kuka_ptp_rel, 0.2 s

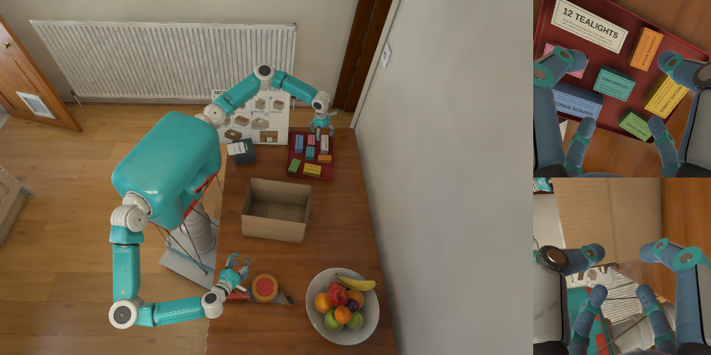R joints 29 59 -33 102 129 -57 151, 425 -182 910, 1 94 -34, -70 -24 -67, 44, tips 0 -29 124, 29 0 123, 0 28 123, -29 0 124. L joints 68 92 -75 81 -82 70 3, 480 594 932, 18 6 -98, 98 -2 18, 80, tips 0 47 123, 47 0 123, 0 -47 123, -46 0 123. Torso joints 405. Base. Camera 684 -513 2129, -24 50 -83, 90 44 1

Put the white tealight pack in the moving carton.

R: PTP_REL {A1 0.08, A2 -0.10, A3 -0.07, A4 -0.11, A5 -0.04, A6 -0.01, A7 0.01}
R: GRIP(43.6)
L: PTP_REL {A1 -2.00, A2 0.09, A3 0.29, A4 -3.71, A5 -0.60, A6 -4.93, A7 -0.83}
SET_base({forward 0.3, left 0.0, turn_left 0.00})
